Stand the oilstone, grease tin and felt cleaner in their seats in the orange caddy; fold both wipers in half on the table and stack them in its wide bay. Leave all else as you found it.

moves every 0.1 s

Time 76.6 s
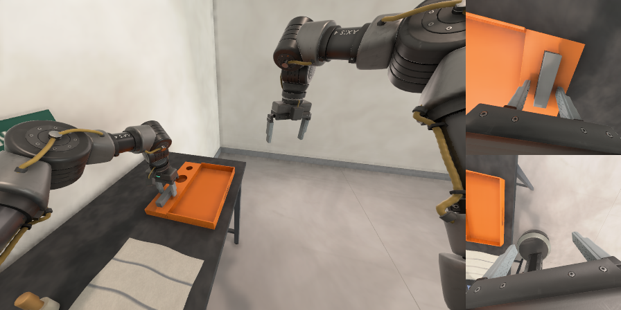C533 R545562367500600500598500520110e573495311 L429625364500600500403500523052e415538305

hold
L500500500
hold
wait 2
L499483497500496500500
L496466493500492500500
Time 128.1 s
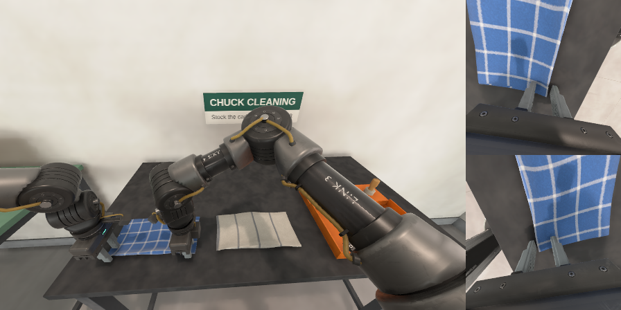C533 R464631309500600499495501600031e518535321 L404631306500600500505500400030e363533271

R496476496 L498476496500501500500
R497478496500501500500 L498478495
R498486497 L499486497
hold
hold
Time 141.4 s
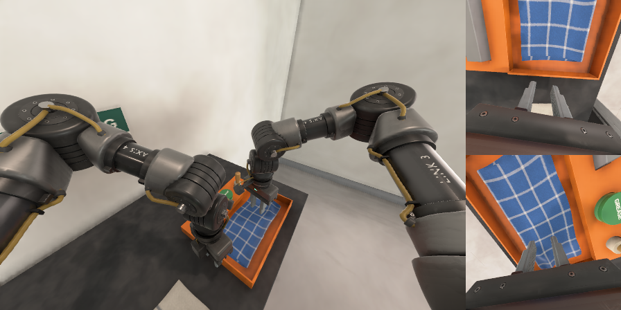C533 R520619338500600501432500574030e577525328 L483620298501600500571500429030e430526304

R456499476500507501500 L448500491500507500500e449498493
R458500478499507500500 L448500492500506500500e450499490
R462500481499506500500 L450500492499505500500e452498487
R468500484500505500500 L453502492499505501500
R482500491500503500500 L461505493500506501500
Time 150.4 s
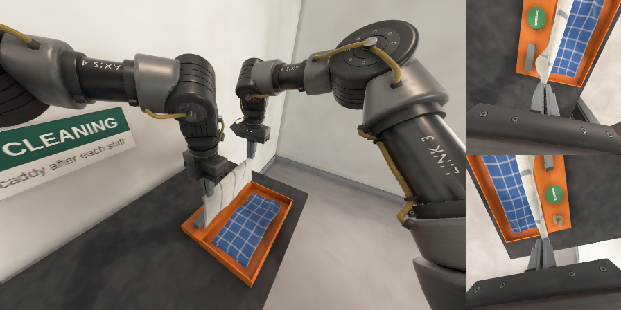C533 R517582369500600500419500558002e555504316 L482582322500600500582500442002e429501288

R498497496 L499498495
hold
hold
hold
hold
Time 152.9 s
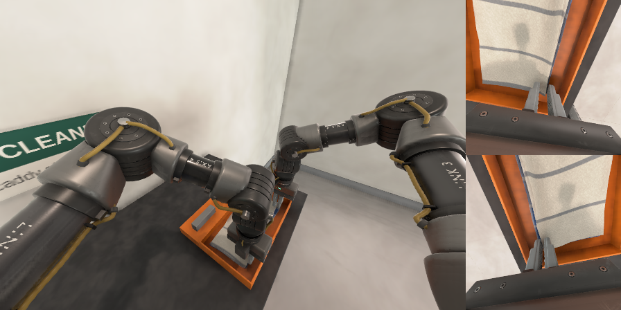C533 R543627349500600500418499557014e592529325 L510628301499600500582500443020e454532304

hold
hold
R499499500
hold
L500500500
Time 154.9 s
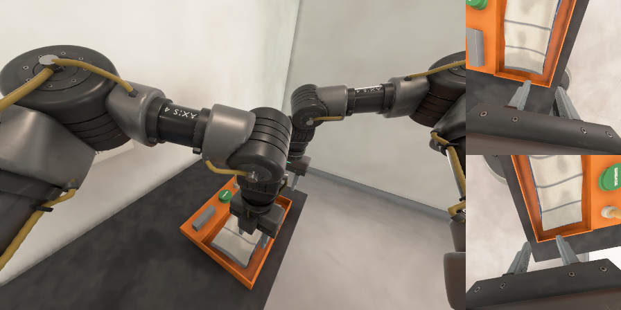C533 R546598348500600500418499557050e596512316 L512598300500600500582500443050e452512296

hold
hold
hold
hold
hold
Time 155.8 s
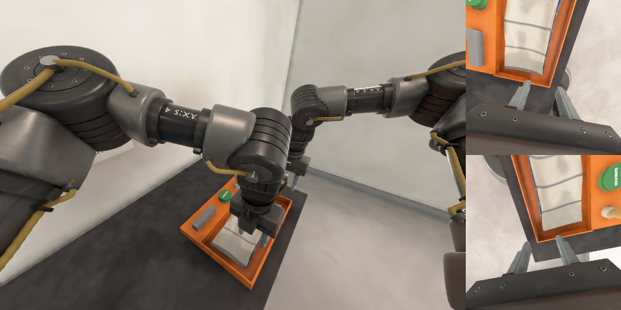C533 R546598348500600500418500557050e596512316 L512598300500600500582500443050e452512296

done
